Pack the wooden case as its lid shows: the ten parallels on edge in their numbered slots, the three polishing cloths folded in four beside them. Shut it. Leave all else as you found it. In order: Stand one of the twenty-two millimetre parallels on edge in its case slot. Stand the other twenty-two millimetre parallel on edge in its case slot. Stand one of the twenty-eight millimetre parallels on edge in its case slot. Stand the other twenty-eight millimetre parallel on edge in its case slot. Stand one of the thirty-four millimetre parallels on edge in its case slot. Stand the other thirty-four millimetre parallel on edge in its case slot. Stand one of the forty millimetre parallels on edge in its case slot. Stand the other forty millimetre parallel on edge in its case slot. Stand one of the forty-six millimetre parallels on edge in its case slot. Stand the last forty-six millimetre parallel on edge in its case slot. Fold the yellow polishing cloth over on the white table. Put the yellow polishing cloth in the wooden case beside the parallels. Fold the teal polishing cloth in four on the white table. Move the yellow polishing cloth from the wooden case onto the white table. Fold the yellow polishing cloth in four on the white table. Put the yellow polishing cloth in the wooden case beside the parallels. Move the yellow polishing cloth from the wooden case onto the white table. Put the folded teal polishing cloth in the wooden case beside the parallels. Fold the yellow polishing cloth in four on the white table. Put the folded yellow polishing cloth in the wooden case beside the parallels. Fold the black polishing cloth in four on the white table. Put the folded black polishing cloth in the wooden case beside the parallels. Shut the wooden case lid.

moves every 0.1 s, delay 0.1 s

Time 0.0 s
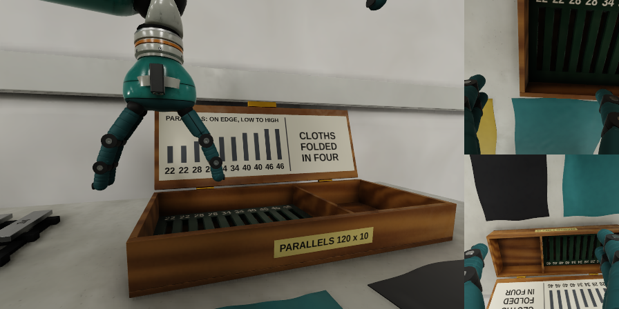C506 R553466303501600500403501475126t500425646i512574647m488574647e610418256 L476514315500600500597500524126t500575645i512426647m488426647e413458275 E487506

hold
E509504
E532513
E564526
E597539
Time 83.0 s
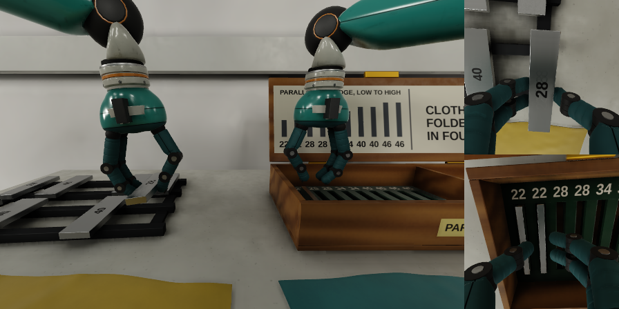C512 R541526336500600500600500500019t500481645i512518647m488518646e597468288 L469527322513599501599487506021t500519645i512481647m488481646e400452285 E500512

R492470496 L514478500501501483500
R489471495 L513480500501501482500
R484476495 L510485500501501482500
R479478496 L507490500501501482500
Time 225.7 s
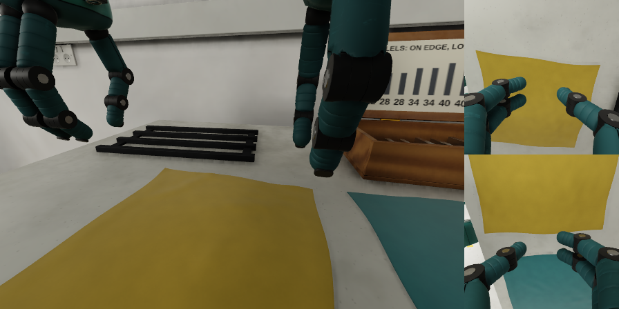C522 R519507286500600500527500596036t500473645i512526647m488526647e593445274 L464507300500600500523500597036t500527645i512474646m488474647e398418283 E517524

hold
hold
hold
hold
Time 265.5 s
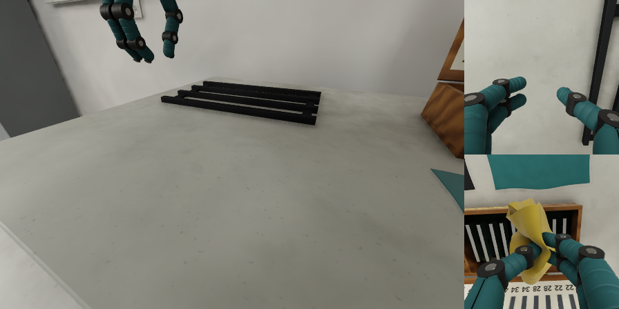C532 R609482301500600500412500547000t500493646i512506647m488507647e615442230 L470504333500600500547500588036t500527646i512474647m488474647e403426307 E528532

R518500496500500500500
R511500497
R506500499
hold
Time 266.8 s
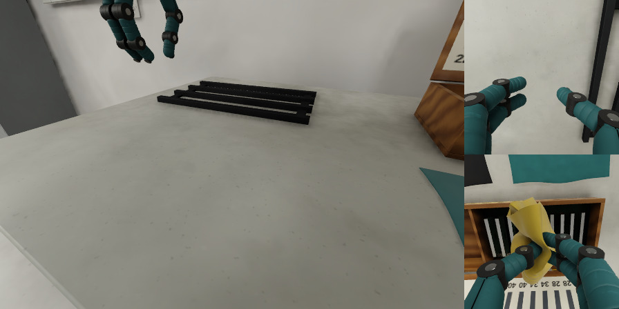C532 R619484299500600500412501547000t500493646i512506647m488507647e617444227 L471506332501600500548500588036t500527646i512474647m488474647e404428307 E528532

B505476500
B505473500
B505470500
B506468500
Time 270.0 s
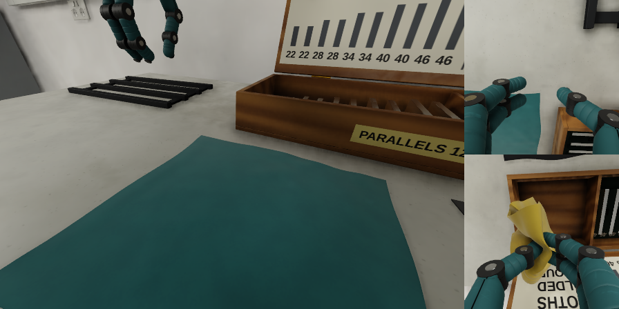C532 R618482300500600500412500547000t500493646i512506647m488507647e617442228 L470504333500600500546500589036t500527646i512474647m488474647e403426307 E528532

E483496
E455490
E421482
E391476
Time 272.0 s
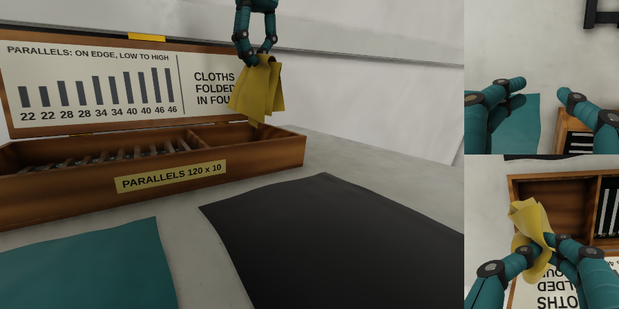C520 R513485362500600500410500457000t500493646i512506647m488507647e570446318 L398508263500600500457500590036t500527646i512474647m488474647e379429194 E475520

R497513498
R497517498
R496520498
R498522498
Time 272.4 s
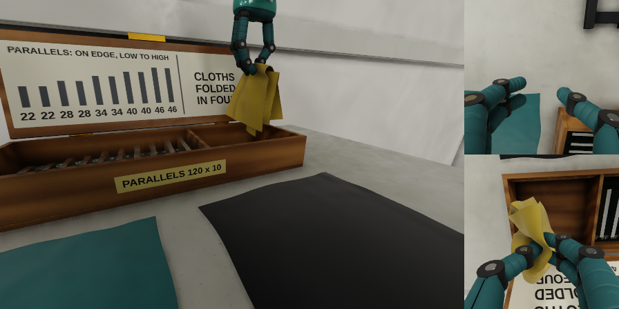C520 R512490361500600500410500457000t500493646i512506647m488507647e571448318 L398508263500600500457500590036t500527646i512474647m488474647e379429194 E475520

R498522499
R498521499
R497521499
R496519498
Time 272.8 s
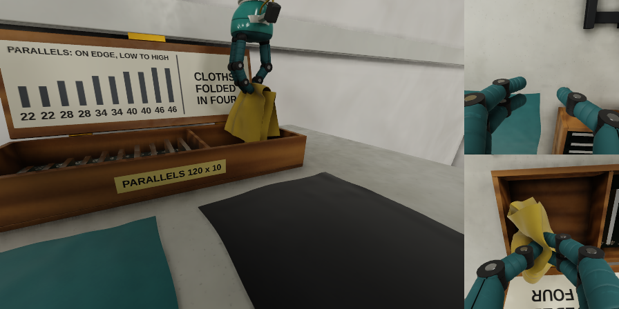C520 R511500360501600500410501457000t500493646i512506647m488507647e571453319 L398508263500600500457500590036t500527646i512474647m488474647e379429194 E475520

R494517497
R492516496
R492515496
R492515496e496503501
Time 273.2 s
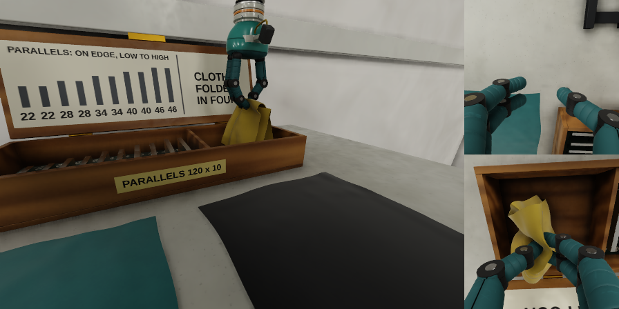C520 R509508359501600500410501457000t500493646i512506647m488507647e571456319 L398508263500600500457500590036t500527646i512474647m488474647e379429194 E475520

R492514496
R491512496
R493511496
R496506498
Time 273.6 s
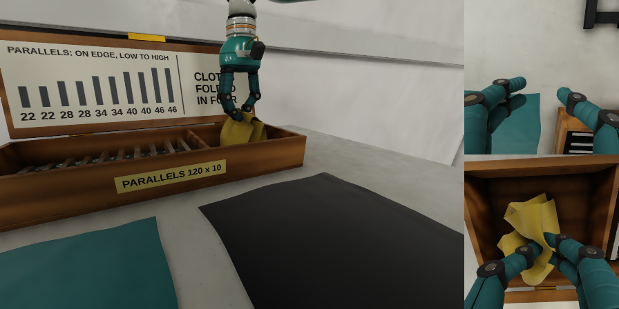C520 R505514357501600500410501457000t500493646i512506647m488507647e569458320 L398508263500600500457500590036t500527646i512474647m488474647e379429194 E475520

R498503499
hold
R500501500
hold
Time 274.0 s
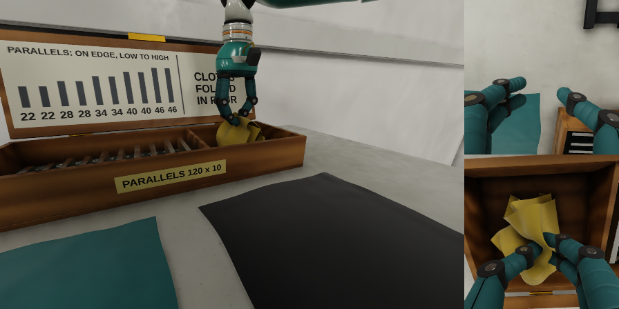C520 R504516357501600500410501457000t500493646i512506647m488507647e568459320 L398508263500600500457500590036t500527646i512474647m488474647e379429194 E475520

hold
hold
R501498500
R502496501
R503491502
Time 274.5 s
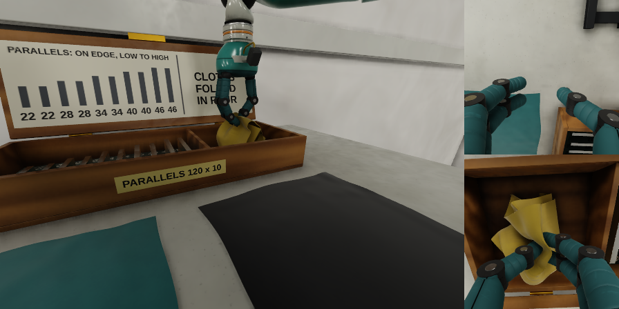C520 R504515357501600500410501457000t500493646i512506647m488507647e568459320 L398508263500600500457500590036t500527646i512474647m488474647e379429194 E475520

R505486503
R508480504
R510476504
R510475504
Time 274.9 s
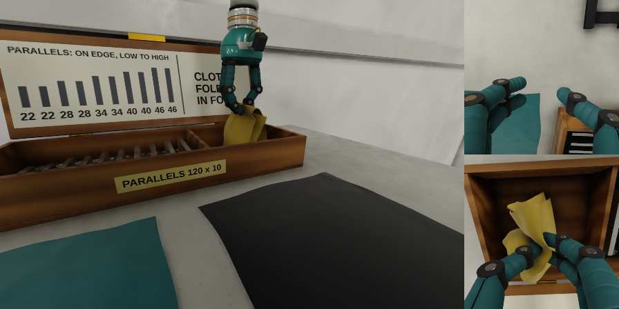C520 R507508358501600500410501457000t500493646i512506647m488507647e569457320 L398508263500600500457500590036t500527646i512474647m488474647e379429194 E475520

R510476505
R511476506
R512477506
R514478507
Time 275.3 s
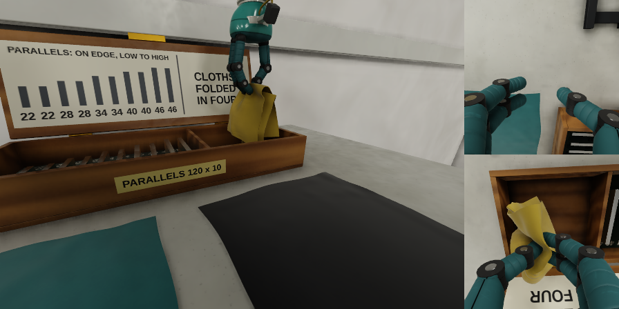C520 R512498361500600500410500457000t500493646i512506647m488507647e571452319 L398508263500600500457500590036t500527646i512474647m488474647e379429194 E475520

R516480508
R517481508
R517483508e505489497
R518486509
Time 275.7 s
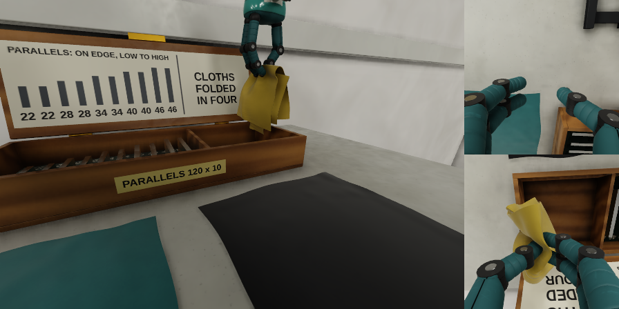C520 R518489364500600500410500457000t500493646i512506647m488507647e574449318 L398508263500600500457500590036t500527646i512474647m488474647e379429194 E475520

R520490510
R521496510
R523501511
R523504512
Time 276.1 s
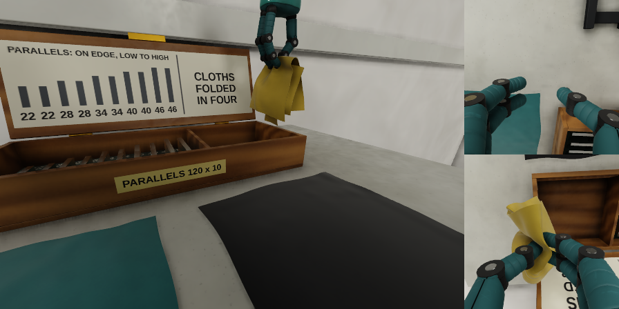C520 R528486368500600500410500457000t500493646i512506647m488507647e577446316 L398508263500600500457500590036t500527646i512474647m488474647e379429194 E475520

R522506511
R517509508
R512513506
R507518504
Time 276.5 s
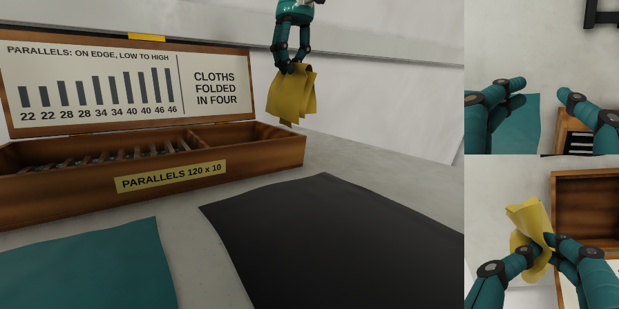C520 R536489372500600500410500457000t500493646i512506647m488507647e581448316 L398508263500600500457500590036t500527646i512474647m488474647e379429194 E475520

R504520502
R502521501
R501520501
R501518500e504504499
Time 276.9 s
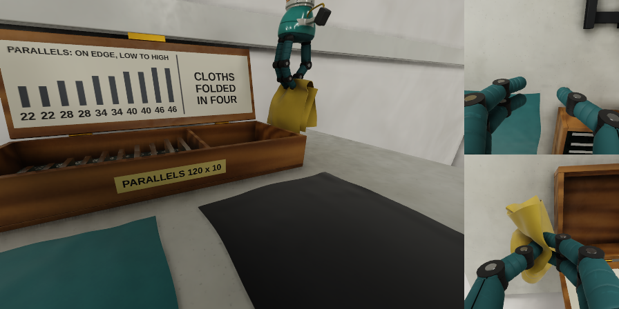C520 R538498373501600500410501457000t500493646i512506647m488507647e583451316 L398508263500600500457500590036t500527646i512474647m488474647e379429194 E475520

R501515500
R500509500
R500505500
hold
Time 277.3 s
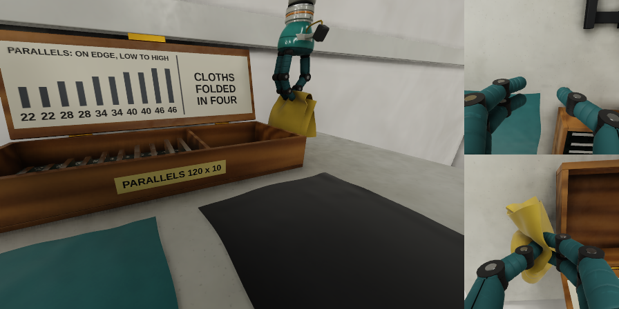C520 R538503373501600500410501457000t500493646i512506647m488507647e584454316 L398508263500600500457500590036t500527646i512474647m488474647e379429194 E475520

hold
R500500500
hold
hold
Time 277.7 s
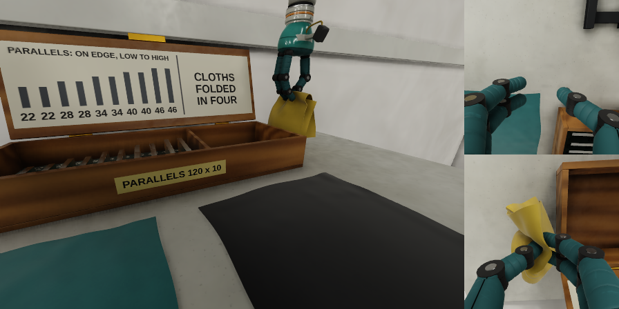C520 R538503373501600500410501457000t500493646i512506647m488507647e584454316 L398508263500600500457500590036t500527646i512474647m488474647e379429194 E475520

R499501500
R498501499
R496502498
R493504496
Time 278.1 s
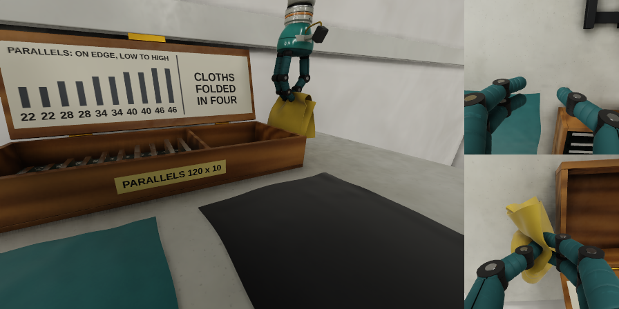C520 R538504373501600500410501457000t500493646i512506647m488507647e584454316 L398508263500600500457500590036t500527646i512474647m488474647e379429194 E475520

R490506495
R488507494
R486507494
R486507494
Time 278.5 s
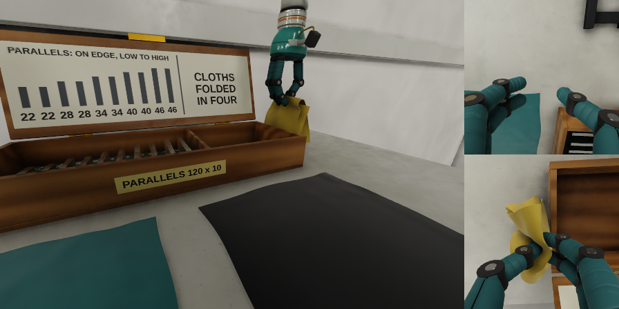C520 R533507371501600500410501457000t500493646i512506647m488507647e583455316 L398508263500600500457500590036t500527646i512474647m488474647e379429194 E475520

R486507493
R487507493
R487507493
R487508493
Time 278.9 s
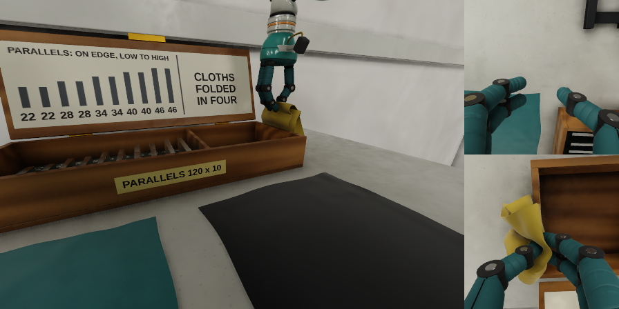C520 R527510368501600500410501457000t500493646i512506647m488507647e581456317 L398508263500600500457500590036t500527646i512474647m488474647e379429194 E475520

R487508494
R487508494
R487508493
R487508493
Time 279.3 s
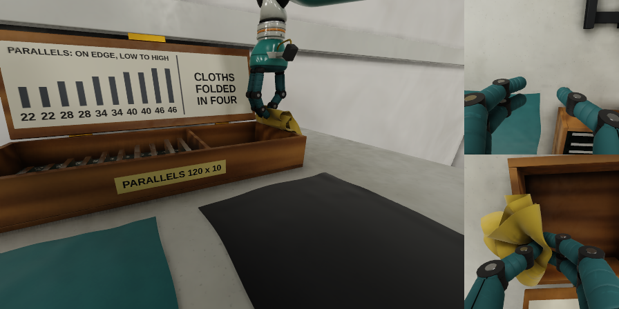C520 R521513365501600500410501457000t500493646i512506647m488507647e579458318 L398508263500600500457500590036t500527646i512474647m488474647e379429194 E475520

R486507494e493500502
R487507494
R489506495
R492505496
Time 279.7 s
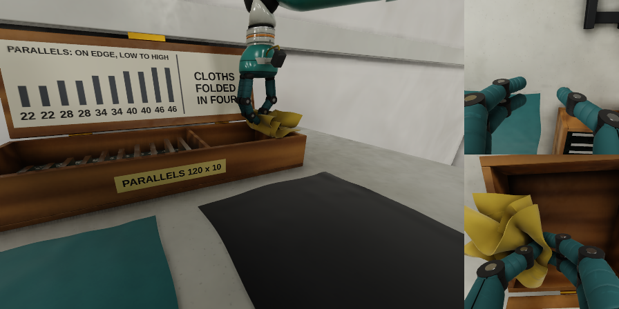C520 R515516362501600500410501457000t500493646i512506647m488507647e576459319 L398508263500600500457500590036t500527646i512474647m488474647e379429194 E475520

R495503498
R498502499
hold
R500500500
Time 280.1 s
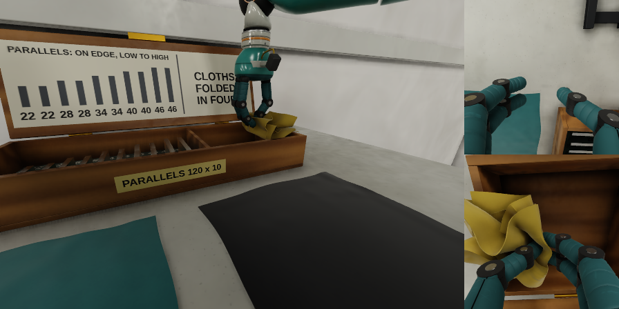C520 R513518361501600500410501457000t500493646i512506647m488507647e574460319 L398507263500600500457500590036t500527646i512474647m488474647e379429194 E475520

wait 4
R499500499
R497501498
R493503497
R489504495
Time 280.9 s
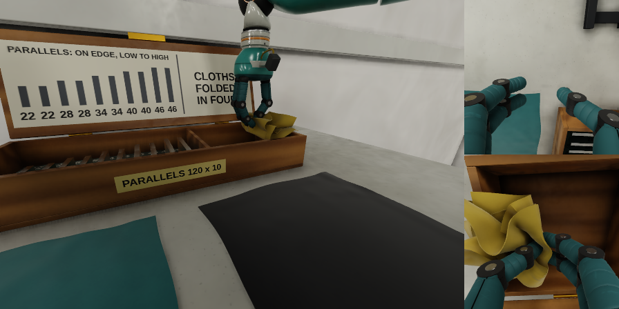C520 R513518361501600500410501457000t500493646i512506647m488507647e574460319 L398507263500600500457500590036t500527646i512474647m488474647e379429194 E475520

R486505493
R485505493
R485505493
R485505493
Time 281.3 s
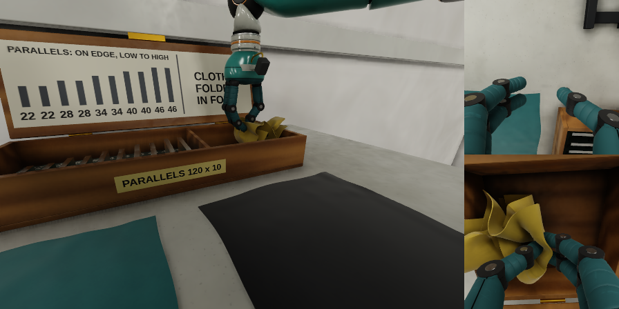C520 R507520359501600500410501457000t500493646i512506647m488507647e570461320 L398508263500600500457500590036t500527646i512474647m488474647e379429194 E475520

R486506493
R486506493
R487507493
R488507494
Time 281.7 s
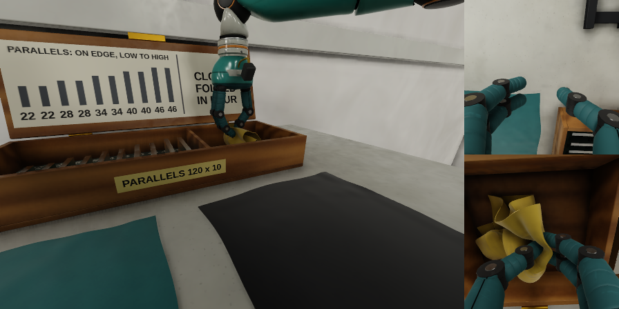C520 R501522356501600500410501457000t500493646i512506647m488507647e566463320 L398507263500600500457500590036t500527646i512474647m488474647e379429194 E475520

R490508495
R491508496
R493508497
R496507498
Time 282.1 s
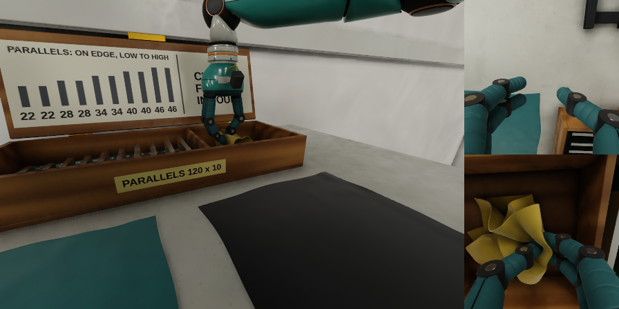C520 R496526353501600500410501457000t500493646i512506647m488507647e563465321 L398507263500600500457500590036t500527646i512474647m488474647e379429194 E475520

R499505499
R500503500
R500501500
hold
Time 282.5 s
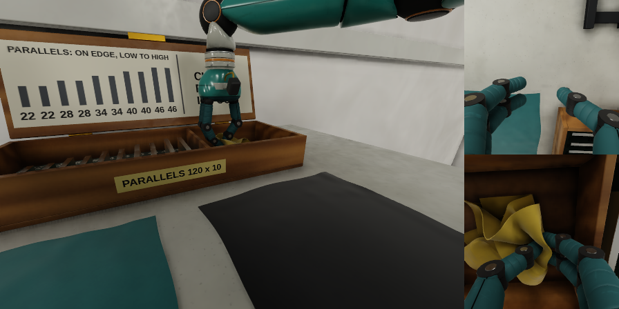C520 R495528353501600500410501457000t500493646i512506647m488507647e562466321 L398507263500600500457500590036t500527646i512474647m488474647e379429194 E475520

hold
Rt500510495
Rt500504497i500498498m500498498
Rt500494499i500506500m500506500
Rt500489500i500511500m500510500
Rt500489500i500512500m500511500
Ri500507500m500507500
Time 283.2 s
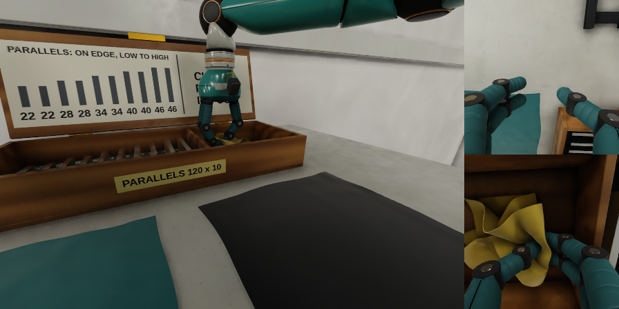C520 R495528353501600500410501457004t500489645i512510646m488510646e562466321 L398507263500600500457500590036t500527646i512474647m488474647e379429194 E475520

Rt500497500
hold
hold
hold
R500499500e499496500
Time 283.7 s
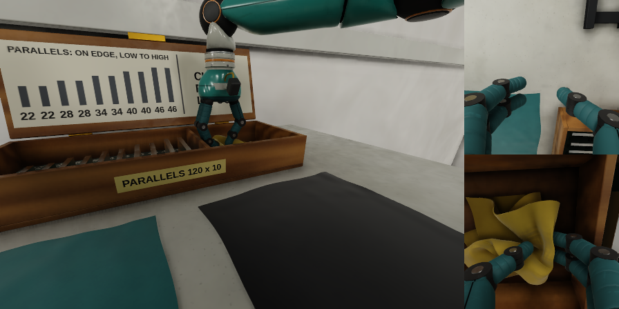C520 R495528353501600500410501457019t500481645i512517646m488517646e562466321 L398507263500600500457500590036t500527646i512474647m488474647e379429194 E475520

R500497500t500498500i500502500m500502500
R500493500
R500490500t500497500i500504500m500504500
R499486500
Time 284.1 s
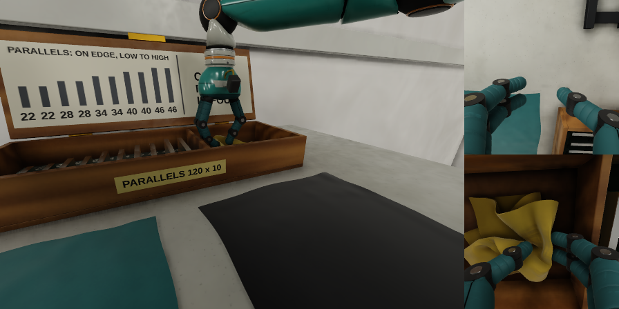C520 R495526353501600500410501457022t500480646i512518646m488519646e562465321 L398508263500600500457500590036t500527646i512474647m488474647e379429194 E475520

R500484500t500497500i500503500m500503500
R502481501
R503478501t500498500i500502500m500502500
R503477502
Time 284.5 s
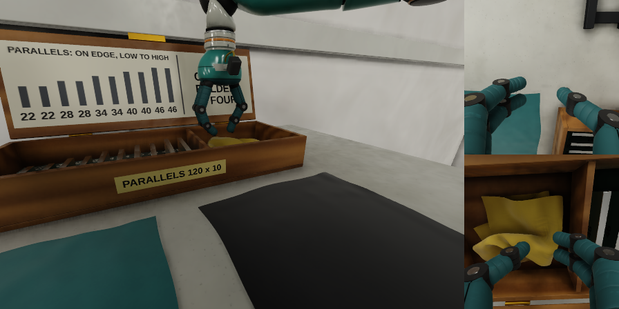C520 R495518353500600500410501457028t500477646i512521646m488522646e562462321 L398508263500600500457500590036t500527646i512474647m488474647e379429194 E475520

R504476502t500498500i500502500m500502500
R503478502
R503481501
R502487501i500501500
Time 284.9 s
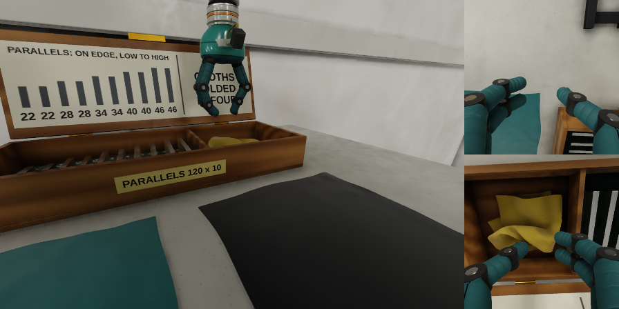C520 R497509354500600500410500457031t500475646i512523647m488524646e563457320 L398508263500600500457500590036t500527646i512474647m488474647e379429194 E475520

R501493501
hold
R500499500
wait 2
R500500498500501500500
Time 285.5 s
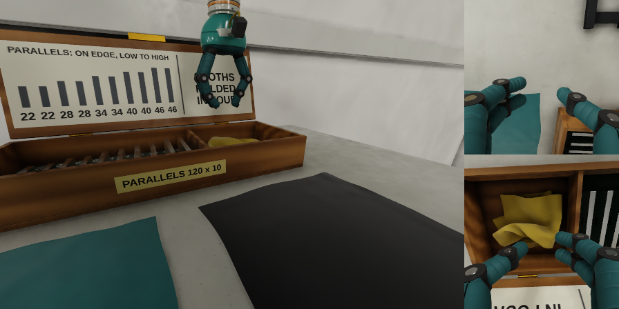C520 R497506354500600500410501457032t500475646i512524647m488524646e563456320 L398508263500600500457500590036t500527646i512474647m488474647e379429194 E475520

R500500495500503500500 L501500500
R499499488500507500500e505496499 L503501500
R498499480500511500500e507495499 L505501500
R497499474500514500500e507496499 L507501499
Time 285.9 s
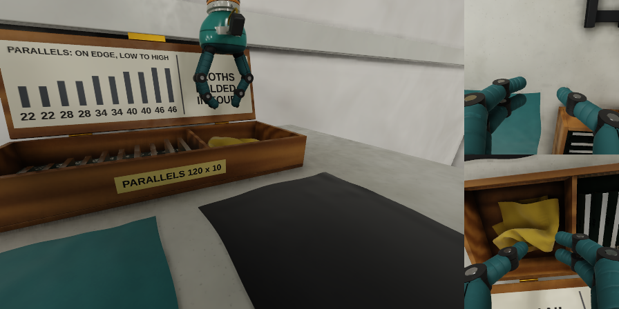C520 R497505350500600500407501464032t500475646i512524647m488524646e564455320 L399508263500600500457500590036t500527646i512474647m488474647e379429194 E475520

R496499472499516500500 L509502499
R495499472499517500500 L511502499
R494502472499517500500 L512503499
R493503473500518500500 L512502499
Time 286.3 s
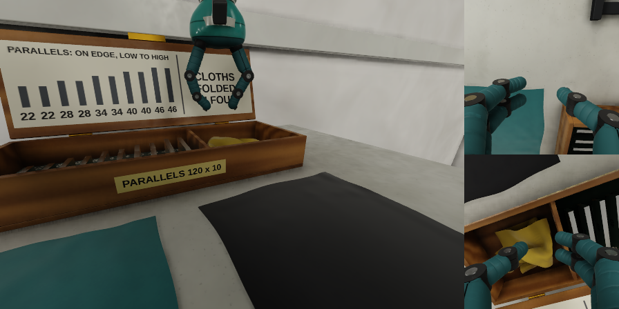C520 R495505338500600500401500488032t500475646i512524647m488524646e566453320 L403509262500600500457500590036t500527646i512474647m488474647e379428195 E475520

R492504474500518500500 L512502499
R492504474499518500500 L513503499
R492504474499518500500 L512503499t500499500i500501500m500501500
R492504475500518500500 L512503499
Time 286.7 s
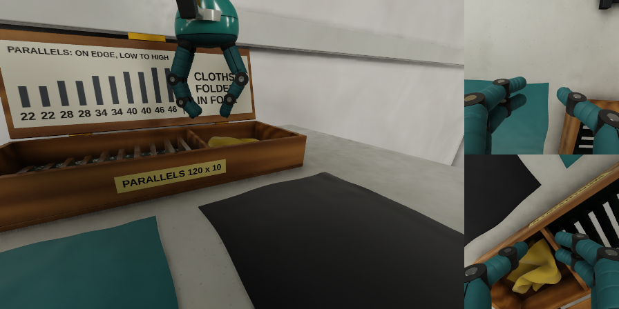C520 R491507326500600500401500515032t500475646i512524647m488524646e565454320 L409510262500600500457500590036t500527646i512474647m488474647e380428197 E475520

R492504475500518500500 L512502499
R492504475499517500500e492497500 L513502499
R492504475499517500500 L513503499
R492504475500518500500 L512503499
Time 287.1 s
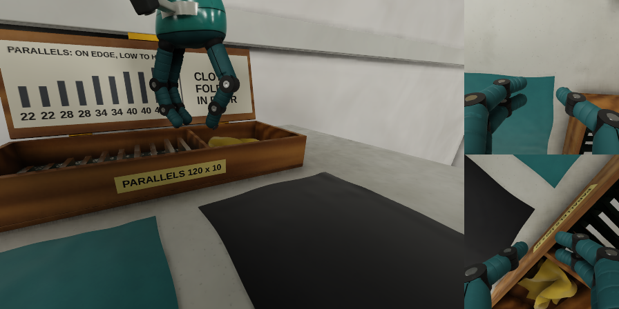C520 R488509315500600500409500540032t500475646i512524647m488524646e562453320 L414511261500600500457500590034t500526646i512475647m488475647e381427200 E475520

R492505475500518500500 L512503498
R491504474499518500500 L512502499
R492504474499518500500 L512502499
R492504475500518500500 L513503499
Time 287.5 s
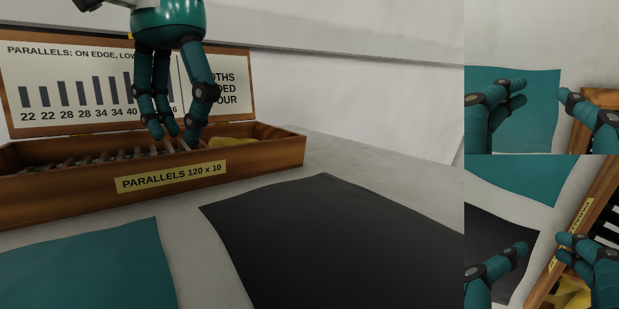C520 R484510304500600500423500564032t500475646i512524647m488524646e557453320 L420512261500600500457500590034t500526646i512475647m488475647e381426203 E475520

R492504475500518500500 L512503499e505494508
R492504475500517500500 L511502499e505495508
R492504476500517500500 L510502499i500501500m500501500
R493504479499515500500 L508502500
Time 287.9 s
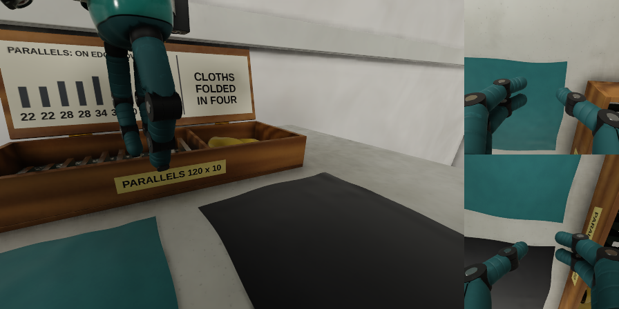C520 R480512293500600501442500582032t500475646i512524647m488524646e550453319 L425513260500600500457500590034t500526646i512475647m488475647e383424206 E475520

R494503482499513500500 L506501500
R496502489500508500500
R498500494500504500500 L501500500
L501500500
